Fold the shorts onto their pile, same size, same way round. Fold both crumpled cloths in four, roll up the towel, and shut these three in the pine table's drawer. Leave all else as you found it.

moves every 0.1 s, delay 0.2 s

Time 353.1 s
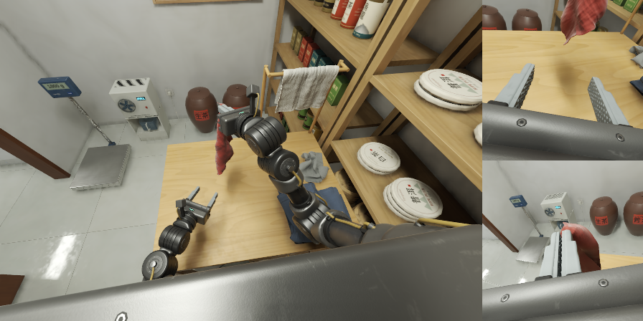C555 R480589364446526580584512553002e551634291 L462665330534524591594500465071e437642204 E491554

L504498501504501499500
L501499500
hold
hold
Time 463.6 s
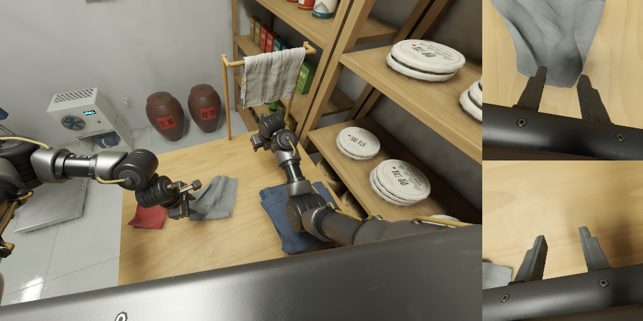C555 R518661383492595530593497536042e545630295 L452660312522595520520515403040e377575302 E491554

R503500499 L517500507500505500500 B500500521
R503500499 L516500506500505500500 B500500519
R503500499500501500500 L515500505500505500500 B500500518
R504500499 L514500505500504500500 B500500517
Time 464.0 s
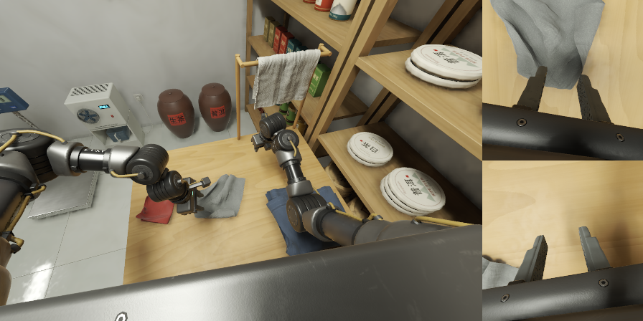C555 R519661382492595530593497536042e545630295 L459660315524596518512515402040e384574306 E491554

R504500499 L513500505500503500500 B500500515
R505500499500501500500 L512500504501503500500 B500500513
R506500499 L512500503501503500500 B500500511
R506500499500501500500 L510500503500503500500 B500500509
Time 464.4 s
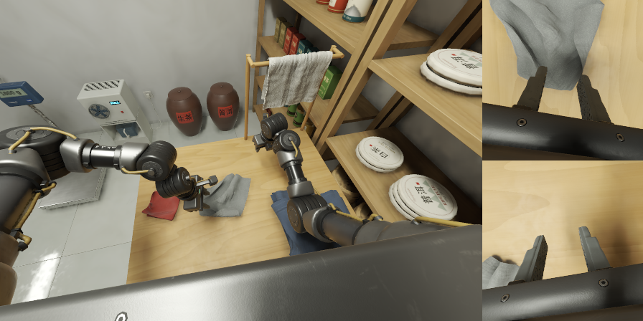C555 R520661382492595530594497535042e545630295 L465660317525595517507515401040e389574308 E491554

R506499499500501500500 L509500503500503500500 B500500507
R506500499 L507500502 B500500504
R507500499500501500500 L506500501500502500500
R507500499500501500500 L505499501
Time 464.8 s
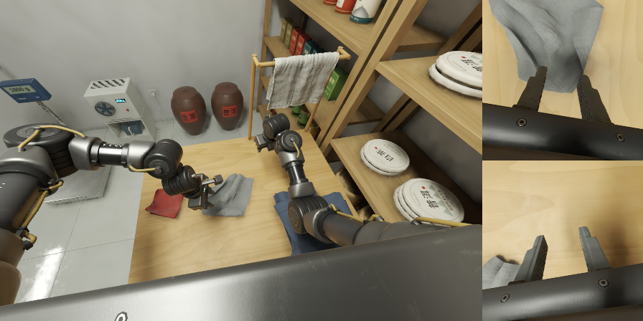C555 R523661382492595530594497533042e546631294 L468660318525595516503516401040e392575310 E491554

R506499499 L504499501
R504500499500501500500 L503500501500501500500
hold
L500500500
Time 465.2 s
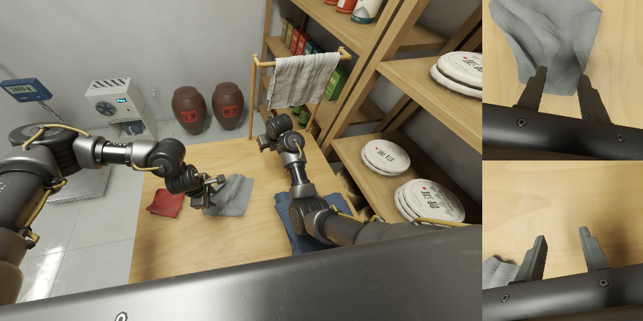C555 R525661382493595530595497532042e547631294 L469659319525595515502515401040e393575310 E491554

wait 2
L500500500
R500501500 L500501500
Re502494499 Le500499498
Re504490498 Le500498497
Re506485497 Le500496496
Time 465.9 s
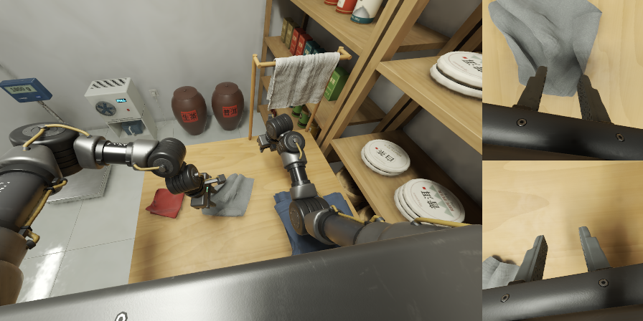C555 R525661382493595530595497532042e547631294 L470660319525595515501515401040e393575310 E491554

Re506484496 Le501496495
Re507481496 Le501494495
Re507480497 Le501494494
Re507479498 Le501494494
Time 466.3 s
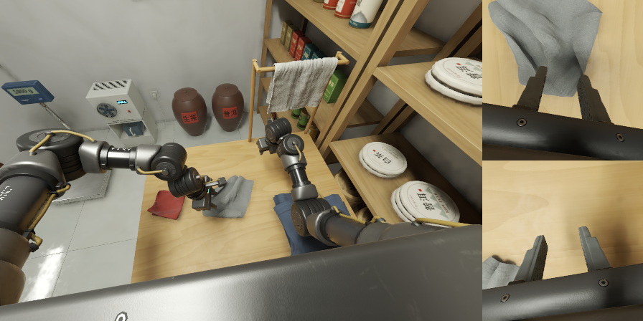C555 R525668382493595530595497532042e549631293 L470666319525596515502515401040e393579309 E491554

Re506480498 Le501494494
Re505481498 Le501493495
R500499500e504484499 Le501494496
Re503488499 L500499499e501496497
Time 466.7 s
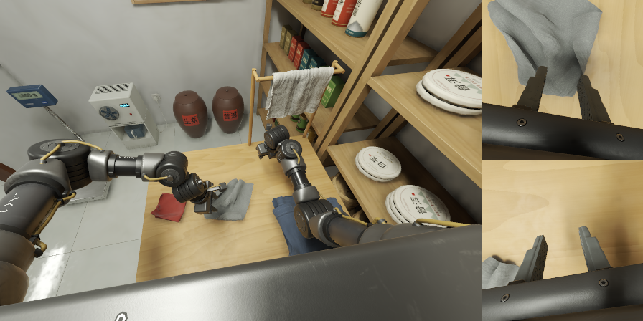C555 R525676382493595530595497532042e552632292 L470675319525596515501515401040e394585306 E491554

R500499500 Le500497498
hold
hold
hold
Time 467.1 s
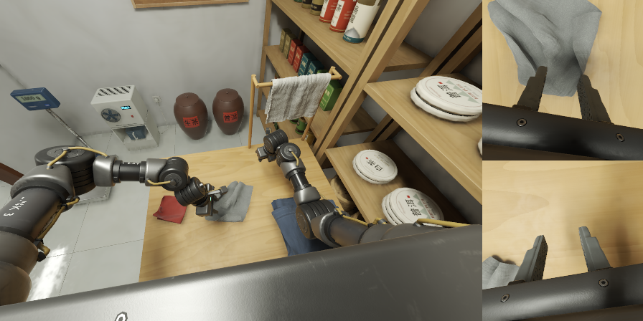C555 R525681382493595530595497532042e552633292 L470679319525596515501515401040e394588305 E491554

R500499499
R498499497500498500500
R497500494499496499497
R494500490498493498500
R492501485498490498500
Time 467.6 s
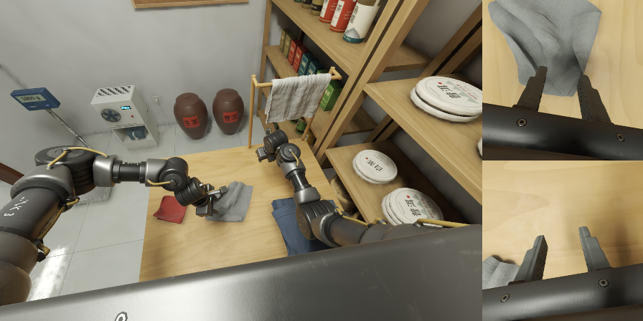C555 R525681381493595530595497532042e552633291 L470679319525595515502515401040e394588305 E491554

R489502481497486497500
R488503478496483497500
R487502478496482496500
R486504477496482496500
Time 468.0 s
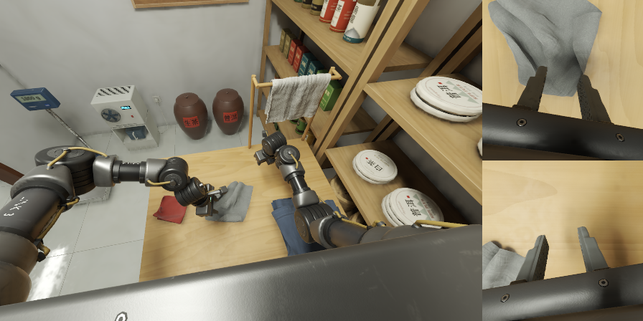C555 R522681376492596527590495544039e551635289 L470679319525596515502515401040e394588305 E491554

R485505478496482496497
R486506479496482496500
R486507479496482496500
R486508479496483496500
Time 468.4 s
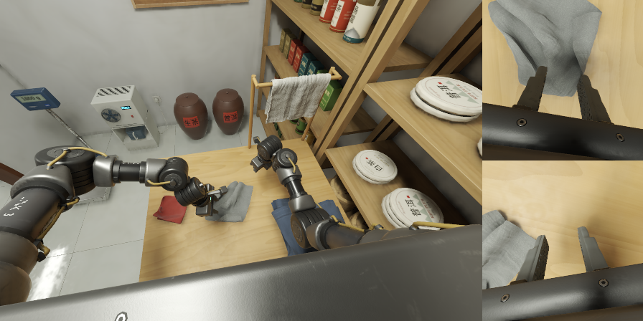C555 R517682368492598520577494564039e547636286 L470679319525595515502515401040e394588305 E491554

R486510480495483496500
R487513481495483496500
R486519482494483495500
R486525482494484495497
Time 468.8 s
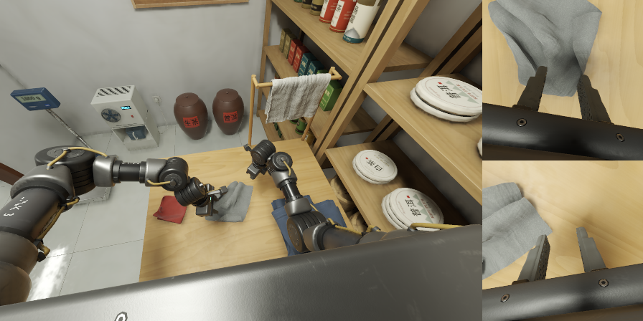C555 R511685360493599513559494580036e545636284 L470679319525595515502515401040e394588305 E491554

R487527484494485496500
R490524487495488497497
R493518491497491498497
R495513494498494498497
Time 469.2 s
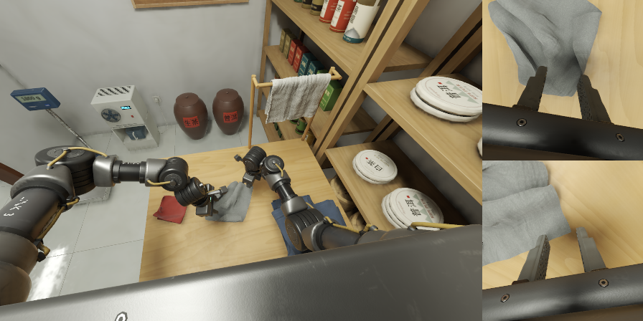C555 R506695352498600503539498592036e544635286 L470679319525595515502515401040e394588305 E491554

R498508496499496499497
hold
hold
hold
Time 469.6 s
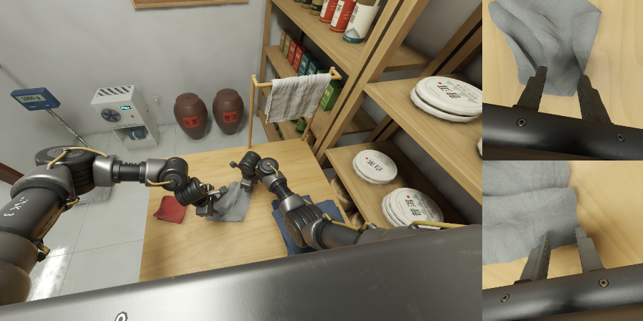C555 R504700350500600500532500595033e544634288 L470679319525595515502515401040e394588305 E491554

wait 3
R500501500
R500502500
R500505501
R500506501500501500500
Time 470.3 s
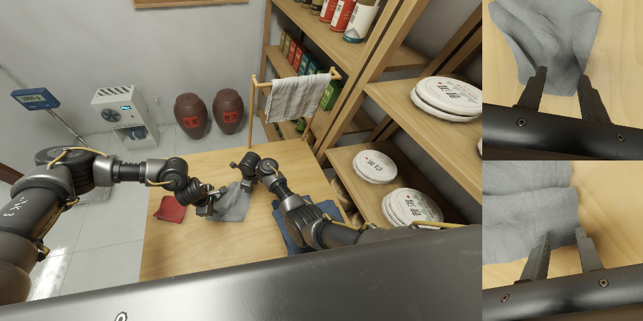C555 R504700350500600500531500595033e544634287 L470679319525595515502515401040e394588305 E491554

R501508501
R501507500
R501506500
R500504499
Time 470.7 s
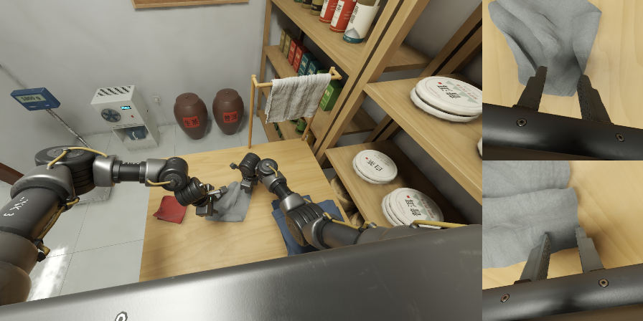C555 R504703351500600500532500595033e544634288 L470679319525595515502515401040e394588305 E491554

hold
R500501500
hold
hold
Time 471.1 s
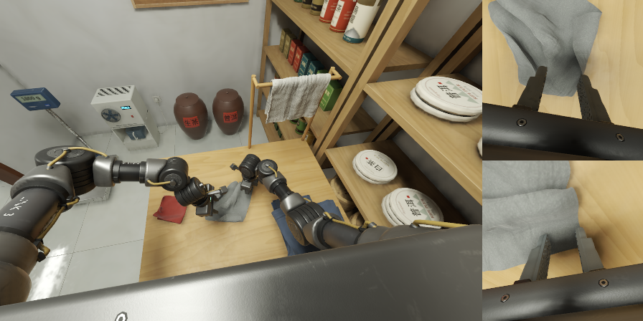C555 R504704350500600500532500595033e545634289 L470679319525595515502515401040e394588305 E491554

hold
R500500500
R500501500
R500503500
R500503500
R500503500
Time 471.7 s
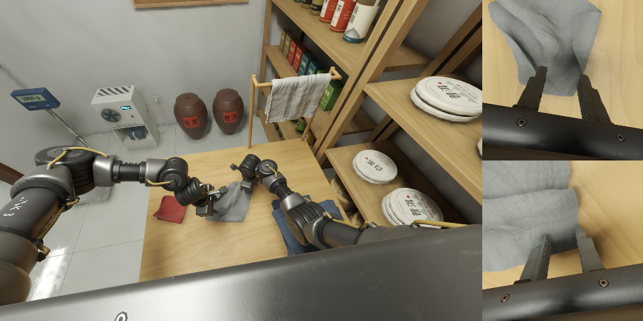C555 R504704351500600500532500595033e545634289 L470679319525595515502515401040e394588305 E491554

R500503500
R500504499
hold
hold
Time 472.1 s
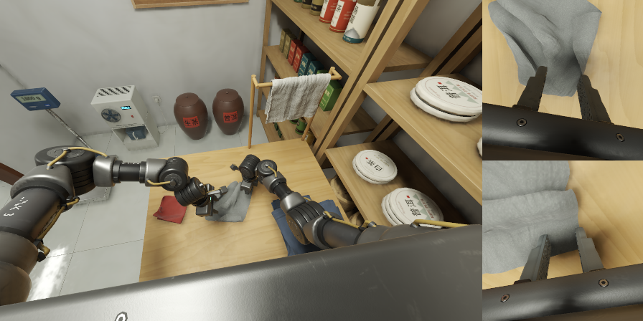C554 R504705351500600500532500595033e545633290 L470679319525595515502515401040e394588306 E491554

hold
R500503499499500500497
hold
R500502500500500500497
R500502500500500500490
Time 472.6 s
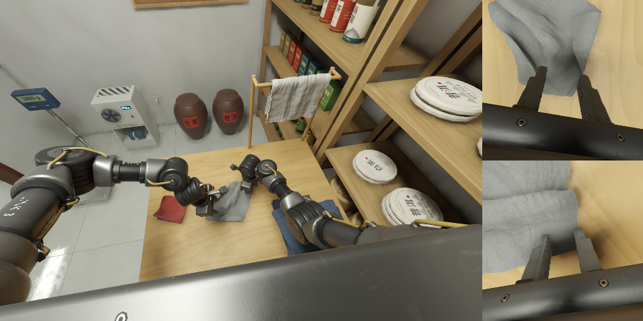C554 R504705351500600500532500595030e545633290 L470679319525595515502515401040e394588306 E491554

R501503499500500501497
R501503499500500501505
R501502499500500500500
hold
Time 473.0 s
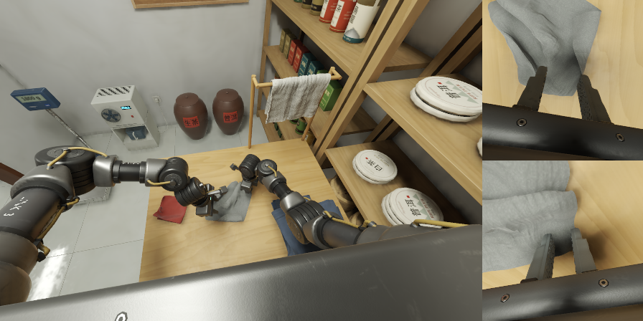C554 R504705351499600500532500595026e545633290 L470679319525595515502515401040e394588306 E491554

R501503499500500500495
hold
hold
hold
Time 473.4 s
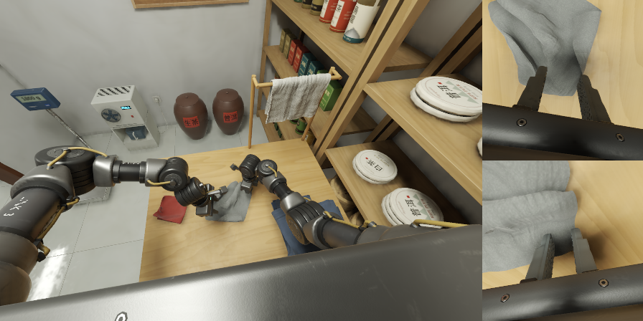C555 R504705351499600500532500595021e545633290 L470679319525595515502515401040e394588306 E491554

R501503499499500500496
hold
hold
hold
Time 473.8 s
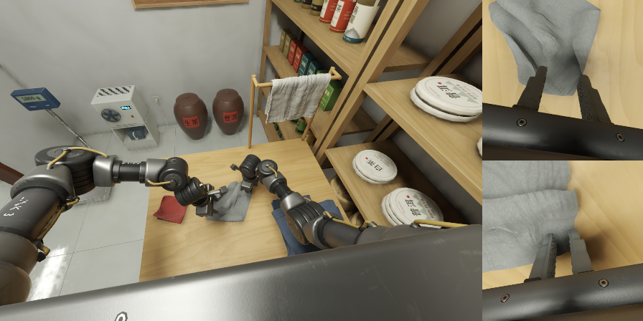C554 R504705351499600500532500595018e545634290 L470679319525595515502515401040e394588306 E491554

R500503499500500499495
hold
hold
hold
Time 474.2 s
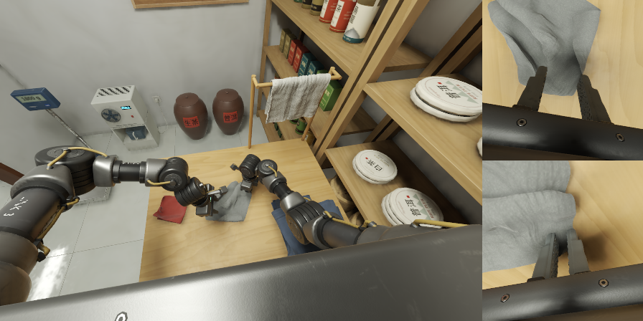C554 R504705351500600500532500595013e545633290 L470679319525595515502515401040e394588306 E491554

R501503499500500500496
hold
R501502499
hold
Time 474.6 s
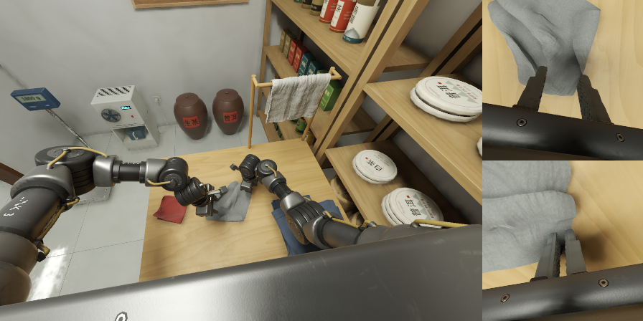C554 R504705351500600500532500595009e545633290 L470679319525595515502515401040e394588306 E491554

R501503499499500500495
hold
hold
hold
hold
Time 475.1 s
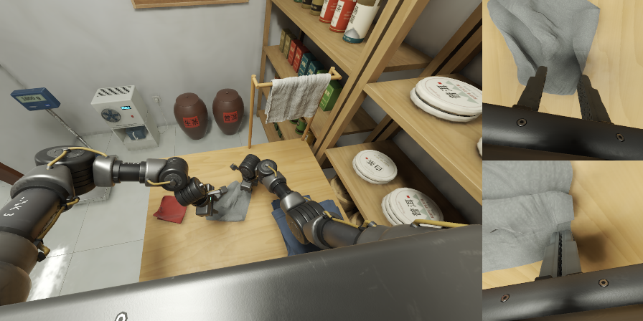C554 R504705351500600500532500595002e545633290 L470679319525595515502515401040e394588306 E491554

hold
hold
hold
R500503499500500500500
hold
hold
hold
hold
hold
hold
hold
R501502499
hold
R501503499
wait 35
R501502499500500501500 L502501500498499501500
R501502499501500503500 L503502498496499502503
R500502499502500505500 L505505497493498503500
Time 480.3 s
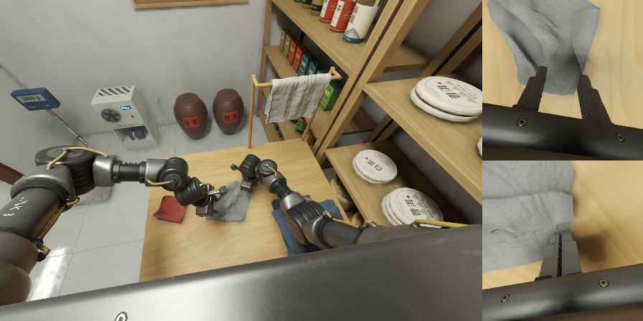C554 R504705351500600500532500595002e545633290 L470679319525595515502515401040e394588306 E491554

R501501499502499507500 L507507496490497505505
R501500500503499510500 L509511495487495506500
R501500500504499511500 L510514495485495507500
R501499500504500512500 L510517495484494508500
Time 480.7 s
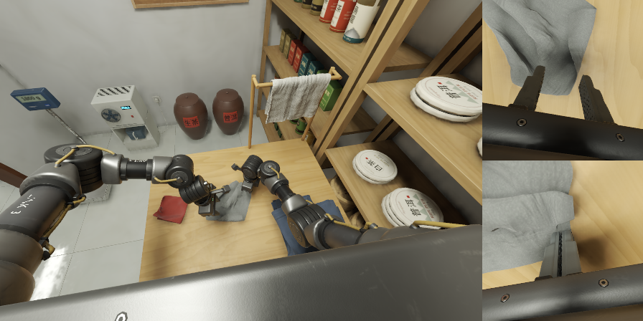C554 R504705351494600502532500595002e546635287 L471680318522597508504507400045e399588308 E491554

R501499499504500512500 L511518496484494508500
R500499500504500512500 L511520498485495507500
R500499500504500511500 L510522500486496505503
R500499500503500509500 L509523501488496504500
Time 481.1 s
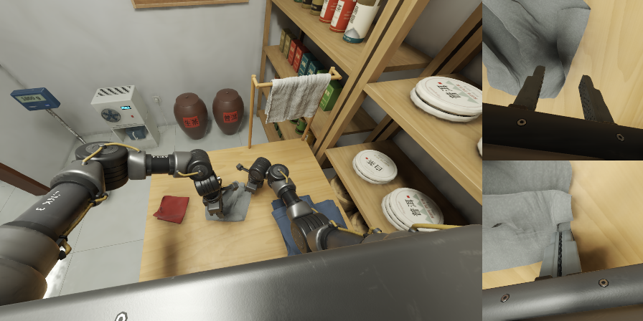C555 R505704351479598506531500595002e548637282 L475686316512599489511488401045e413591311 E491554

R500499499502500507500 L508521502491497504500
R499500500502500505500 L506516502493498503500
R499500500501500504500 L504511502496499502500
R500500500501500502500 L501506501498499501500
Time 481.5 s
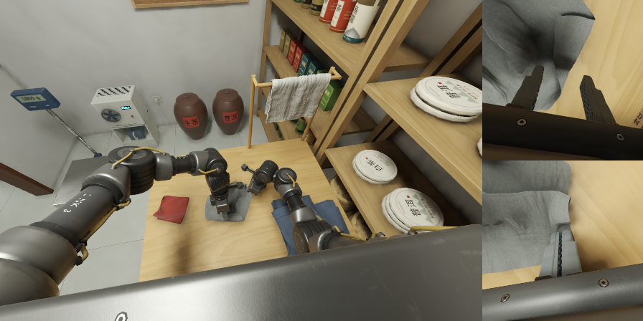C555 R505704351467594510531500595002e549639278 L478695316507596474518473405048e428595310 E491554

hold
hold
hold
hold
